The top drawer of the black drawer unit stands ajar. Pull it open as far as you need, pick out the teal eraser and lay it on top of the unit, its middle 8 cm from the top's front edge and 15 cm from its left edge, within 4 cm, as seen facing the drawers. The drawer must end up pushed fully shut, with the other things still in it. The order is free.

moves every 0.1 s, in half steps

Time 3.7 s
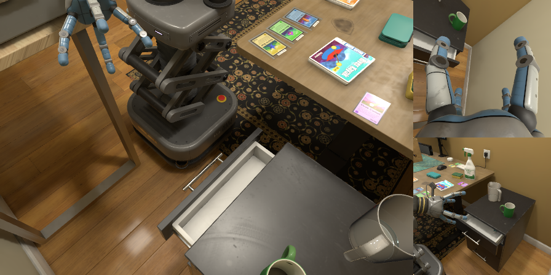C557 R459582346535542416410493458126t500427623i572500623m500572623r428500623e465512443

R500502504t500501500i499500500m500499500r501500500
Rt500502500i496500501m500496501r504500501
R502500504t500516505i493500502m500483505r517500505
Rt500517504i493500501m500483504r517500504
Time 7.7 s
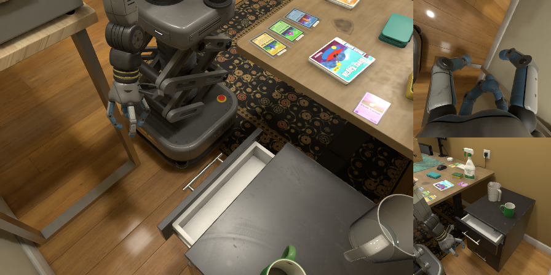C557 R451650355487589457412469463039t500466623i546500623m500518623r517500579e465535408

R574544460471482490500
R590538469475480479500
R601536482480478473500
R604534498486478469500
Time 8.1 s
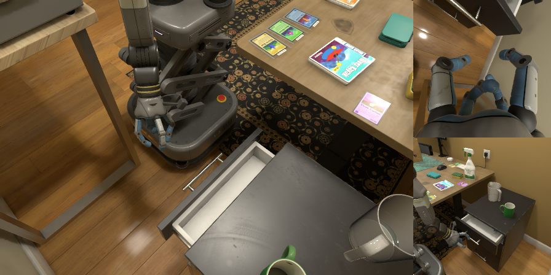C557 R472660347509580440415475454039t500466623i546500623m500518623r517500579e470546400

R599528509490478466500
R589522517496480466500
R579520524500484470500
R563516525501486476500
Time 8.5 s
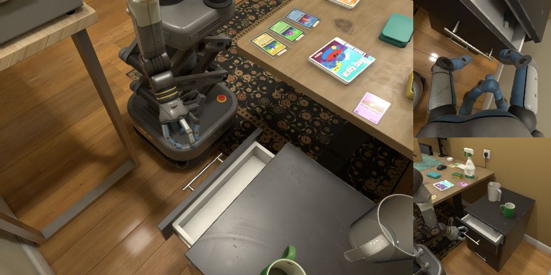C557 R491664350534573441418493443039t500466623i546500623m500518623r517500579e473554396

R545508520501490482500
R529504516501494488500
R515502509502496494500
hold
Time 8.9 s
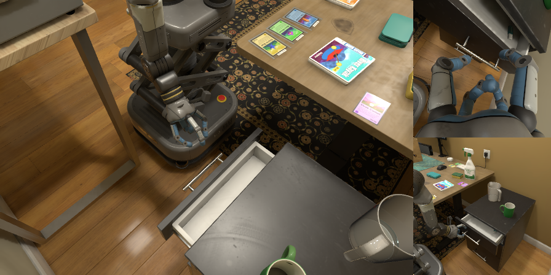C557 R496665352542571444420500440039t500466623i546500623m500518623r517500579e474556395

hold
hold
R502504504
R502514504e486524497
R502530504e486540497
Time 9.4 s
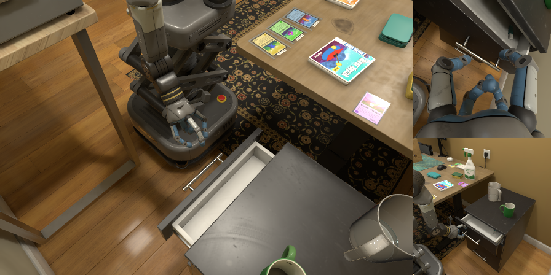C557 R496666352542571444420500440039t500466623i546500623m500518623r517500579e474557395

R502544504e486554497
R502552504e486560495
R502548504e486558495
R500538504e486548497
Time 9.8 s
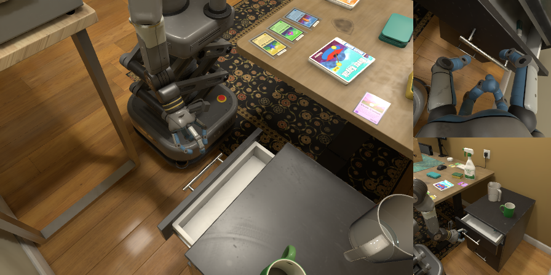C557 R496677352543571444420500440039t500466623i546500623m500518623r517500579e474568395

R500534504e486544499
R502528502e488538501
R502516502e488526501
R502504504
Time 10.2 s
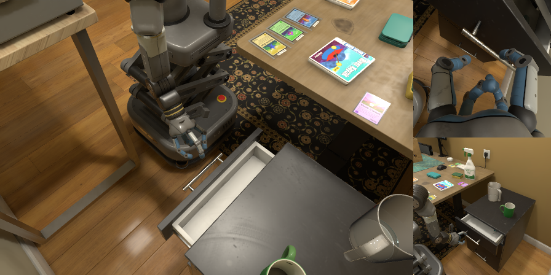C557 R496682352542571444420500440039t500466623i546500623m500518623r517500579e474573395

hold
hold
hold
R512512497
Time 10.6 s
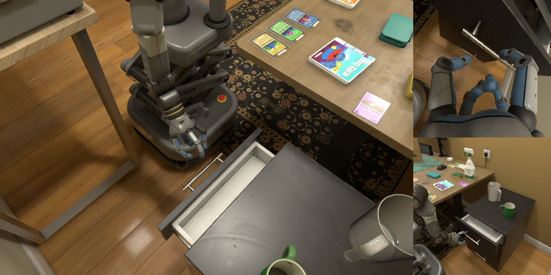C557 R496682352542571444420500440039t500466623i546500623m500518623r517500579e474573395

R521524489
R529534482498502498500
R531538480
R527534484
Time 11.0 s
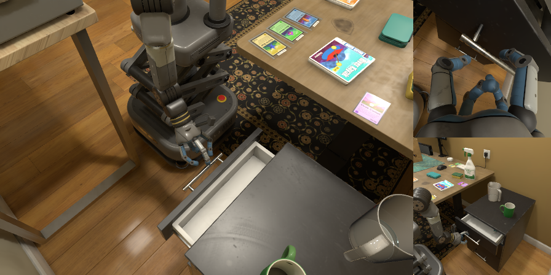C557 R501689348543570443420500440039t500466623i546500623m500518623r517500579e478580393

R521530489
R514526493
R508526500
R500522504
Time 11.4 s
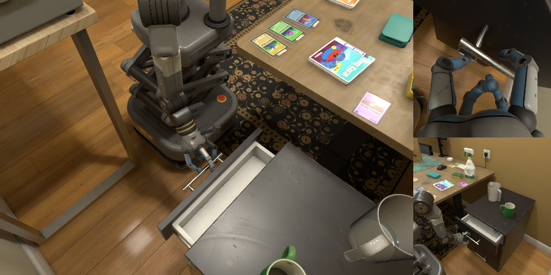C557 R504695346543571443420500440039t500466623i546500623m500518623r517500579e481587392

R495518510
R489510517
R483502523502502502500
R470498536504506504500
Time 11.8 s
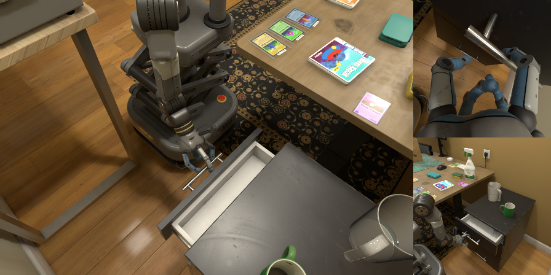C557 R502697348542571444420500440039t500466623i550500623m500518623r517500579e479588392

R457496548506508504500i493500500
R445496563510512503500i488500500
R436494574510514505500i485500499
R432494578512516507500i484500499
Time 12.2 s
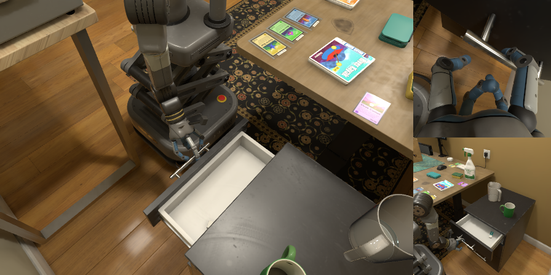C557 R491696359534576445415500447039t500466623i548500623m500518623r517500579e473584393

R432496578512516505500i484500499
R440496571510514505500i487500499
R449498561510512505500i491500499
R464500546508508504500i497500499
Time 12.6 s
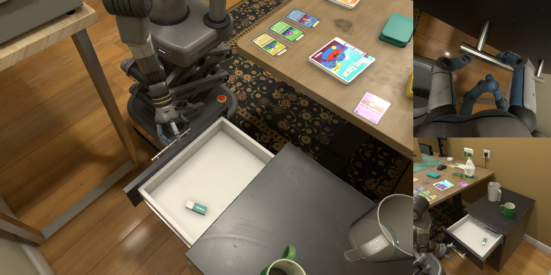C557 R478695373525582449410500455039t500466623i539500623m500518623r517500579e463580394

R476500531504506502500i504500500
R489500517502504502500i510500500
Ri514500499
Ri514500499
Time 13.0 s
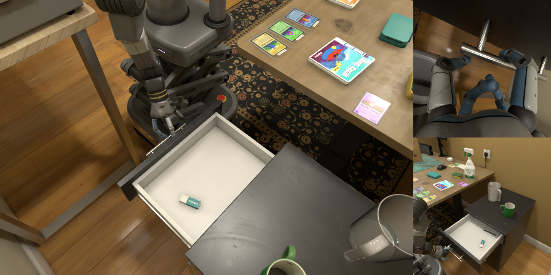C557 R474695377523584450409500458039t500466623i548500623m500518623r517500579e460580395

Ri505500500
Ri496500501
Ri492500501
Ri493500500
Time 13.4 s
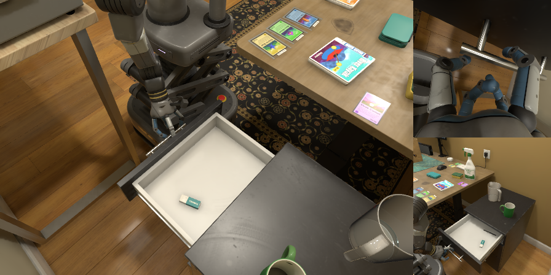C557 R474695377523584450409500458039t500465624i551500623m500518623r517500579e460580395

hold
Ri498500500
R502502502
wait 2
R504488502
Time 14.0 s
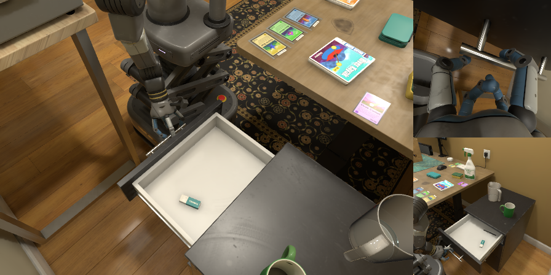C557 R474695377523584450409500458039t500465624i547500623m500518623r517500579e460580395

R504476502
R495468510
R485462519
R485442511498504498500
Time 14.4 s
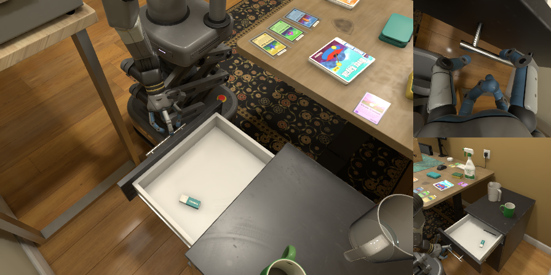C557 R472687379523584450409500459039t500465624i547500623m500518623r517500579e459573397

R492420496498508498500
R501408474496518498500
R507414454492526500500
R515434439490526505500
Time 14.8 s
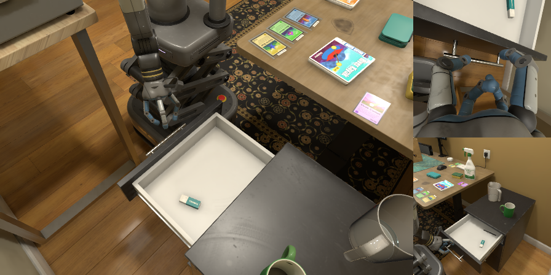C557 R472668371515581444404498472039t500465624i547500623m500518623r517500579e464554406

R522454433490522507500
R529476436490518509500
R529492444491516511500
R531500448491516511500
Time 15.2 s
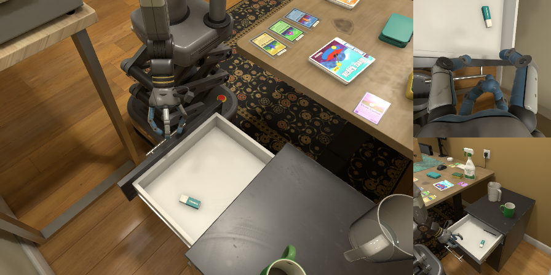C557 R477663357501578438402490486039t500465624i547500623m500518623r517500579e476551408

R531504448490516509500
R529504448492518506500
R529504448492520502500
R529504446490524501500
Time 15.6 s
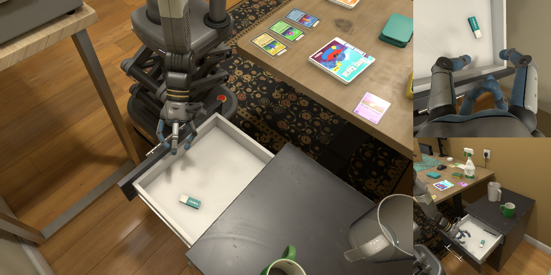C557 R482664345489574434401486501039t500465624i547500623m500518623r517500579e485555406

R527504446490526497500
R529506448492526492500
R529510448493526488500
R529520442493528488500
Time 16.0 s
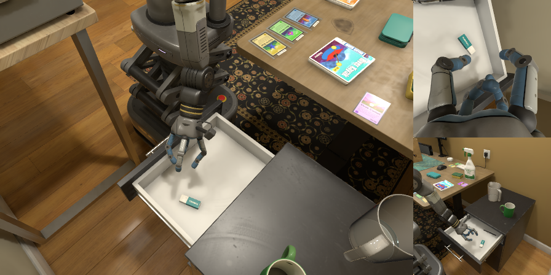C557 R488666333480572433403492521039t500465624i547500623m500518623r517500579e492562403

R527530440493526488500
R525542445493520490500
R519552451494514492500
R514562459
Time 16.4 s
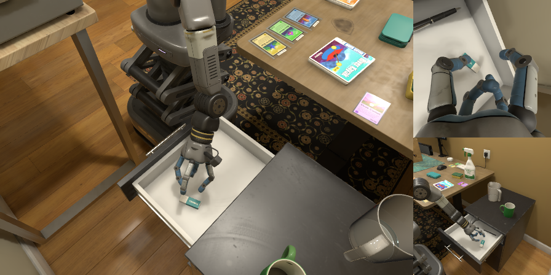C557 R493676321475571434406500535039t500465624i547500623m500518623r517500579e496576398

R508564467498502498500
R505552478
R501536488
R500518498
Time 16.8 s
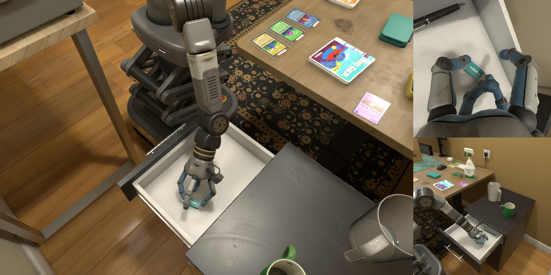C557 R494685316475571434406500535039t500465624i547500623m500518623r517500579e497590396

hold
hold
hold
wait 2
R494500506
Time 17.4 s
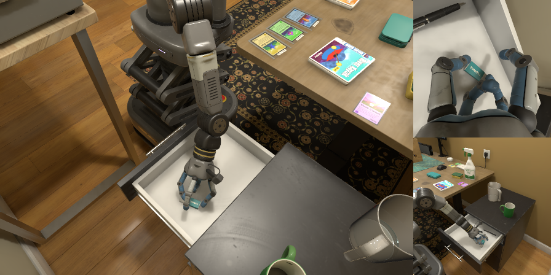C557 R494686316475570434406500535039t500465624i547500623m500518623r517500579e497591395

hold
hold
hold
Rt500483500m500508500
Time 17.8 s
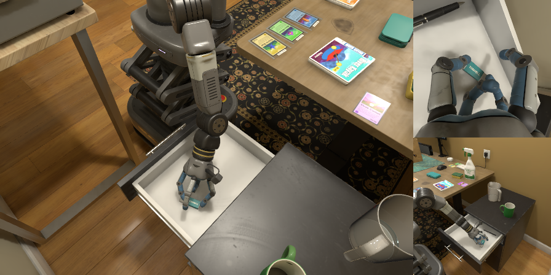C557 R494686316475570434406500535040t500465624i547500623m500518623r517500579e496590395

Rt500480500
Rm500509500
Rm500510500
Rm500510500
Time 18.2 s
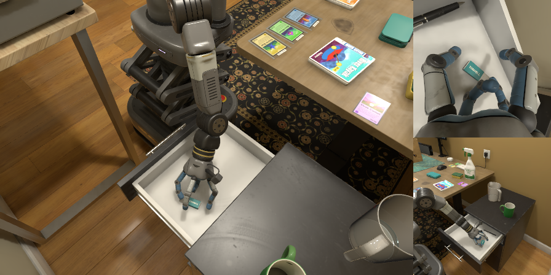C557 R494686316475570434406500535070t500446624i547500623m500529623r517500579e496590395

Rm500511500
hold
hold
hold
hold
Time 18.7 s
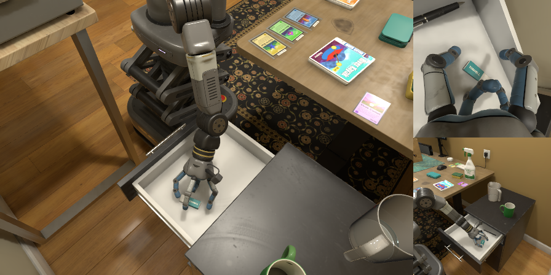C557 R494686316475570434406500535079t500446624i547500623m500538623r517500579e496591395

R496504508
R492506508
R490508509
R493510510
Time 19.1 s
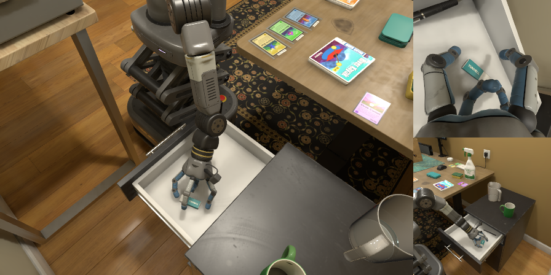C557 R493687316475570434406500535079t500446624i547500623m500538623r517500579e496591395

R495510510502502500500
R496510506
R498510506500500500500
R498510506
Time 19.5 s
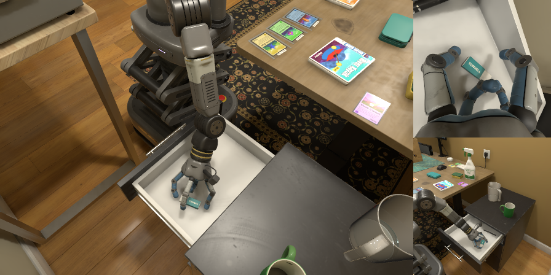C557 R492689317475571434407500536079t500446624i547500623m500538623r517500579e496593395

R498510506
R498512506
R498510506
R498510506
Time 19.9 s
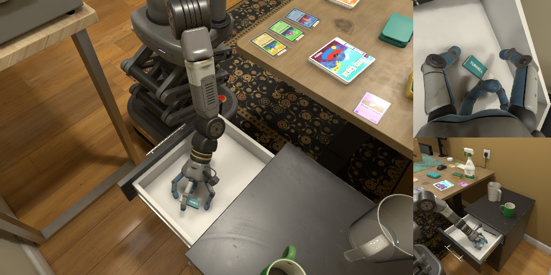C557 R492691317475571434407500536079t500446624i547500623m500538623r517500579e496595395

R498500506m500500501
hold
Rm500500502
Rm500500501
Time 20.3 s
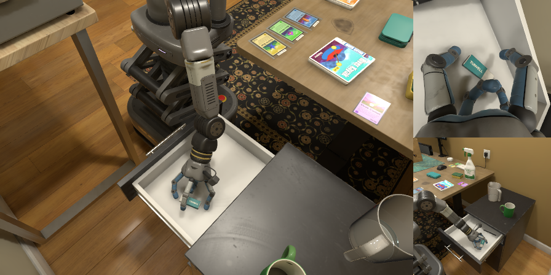C557 R492691317475571434407500536079t500446624i547500623m500538624r517500579e496594395

R500500504
Rm500500499
hold
R498498506m500499498
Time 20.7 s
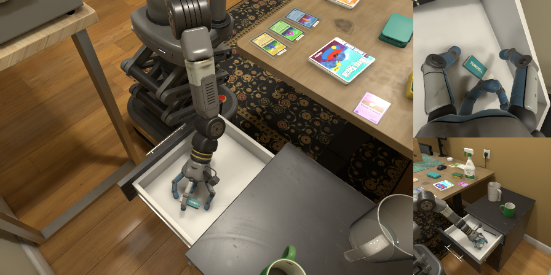C557 R492691317475571434407500536079t500446624i547500623m500538623r517500579e496594395

R498496506m500499498
Rm500500499
Rm500501501
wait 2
Rt500518500
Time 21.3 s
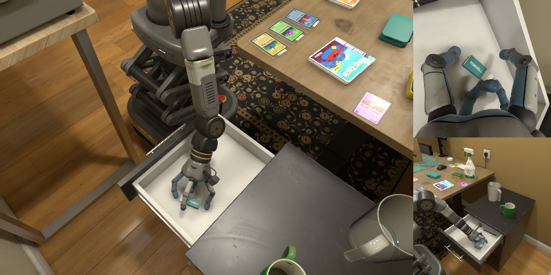C557 R492690317475571434407500536079t500446624i547500623m500538623r517500579e496594395

Rt500523500
hold
Rt500509499
Rt500505499
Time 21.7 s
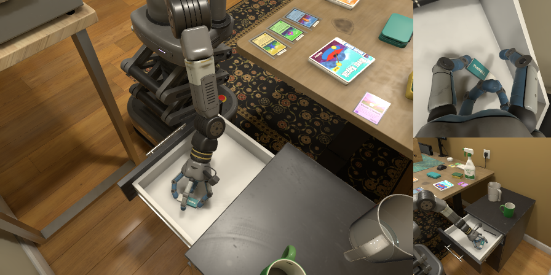C557 R492690317475571434407500536060t500467624i547500623m500540623r517500579e496594395

Rt500506498m500497500
Rt500507498m500496500
Rt500508498m500493499
Rm500491499
Rm500489498
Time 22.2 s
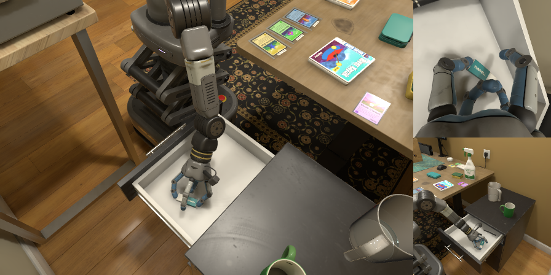C557 R492690317475571434407500536058t500469623i547500623m500541624r517500579e496594395

hold
hold
R498484506
R498468506
R498456504500496500500
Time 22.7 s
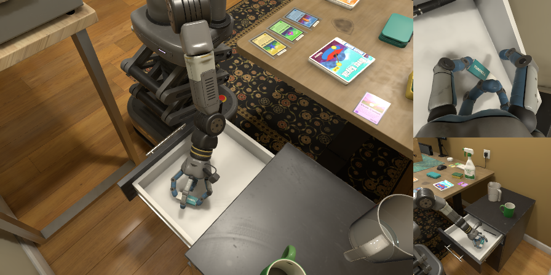C557 R492686317475571434406500535058t500469623i547500623m500540623r517500579e496590395

R498448504500490500500
R498430504500484500500
R502414506500480502500
R520408505498476502500
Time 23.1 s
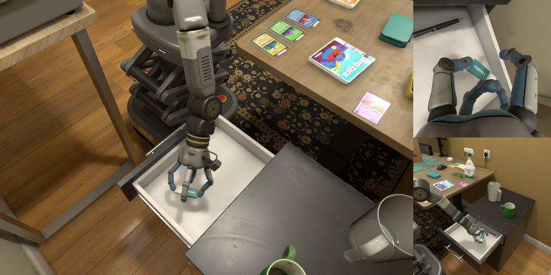C557 R493670317483571431403500523058t500469623i547500623m500540623r517500579e493576397

R542414502498474504500
R570440498500478508500
R590470497499484510500
R600490496498486508500
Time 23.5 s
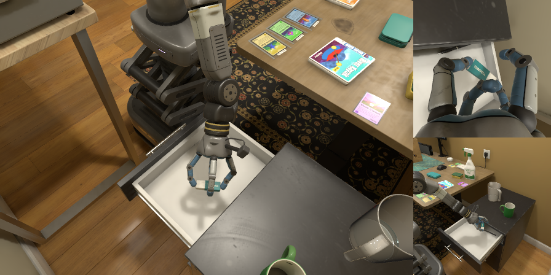C557 R509658316490569429400494508058t500469623i547500623m500540623r517500579e498568402

R600496496498488504500
R598498497498490502500
R598498497500492500500
R596498497500492498500
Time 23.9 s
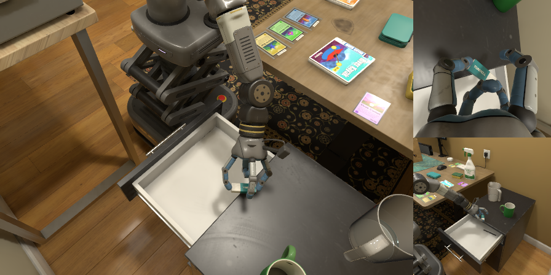C557 R531658314494569428400493501058t500469623i547500623m500540623r517500579e507575404

R594498499500490496500
R586500499500490494500
R576500500500492492500
R560504501500494492500
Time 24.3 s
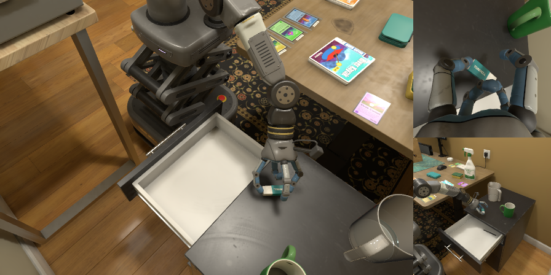C557 R549658313501570428400497495058t500469623i547500623m500540623r517500579e514585405

R544508504500494492500
R522516505
R508522506
R500524506
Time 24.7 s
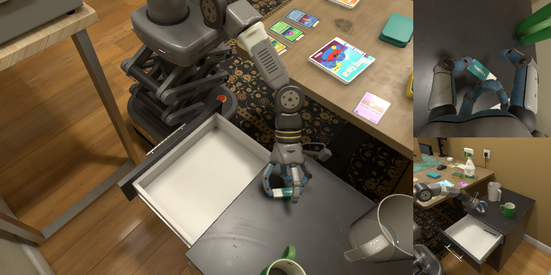C557 R554661312505570429400500493058t500469623i547500623m500540623r517500579e516593406

R498518506
R496510506
hold
hold
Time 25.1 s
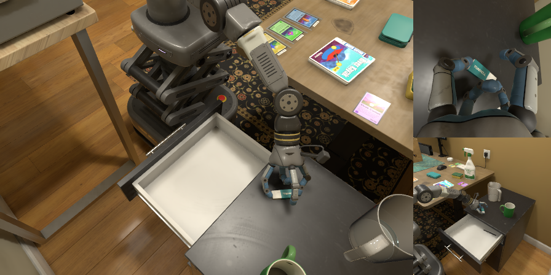C557 R554663312505570428400500493058t500469623i547500623m500540623r517500579e516596406

hold
Rt500481500i511500500m500511500
Rt500477500i507500501m500515500
Rt500475500i506500501m500516500
Rt500489499i504500501m500506499
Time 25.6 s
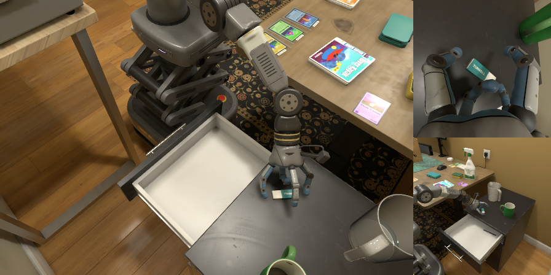C557 R554663312505570428400500493095t500446623i554500624m500554624r517500579e516596406

Rt500501500i505500501m500497500
Rt500507500i505500501m500494500
Ri505500500
Rt500504500i506500500
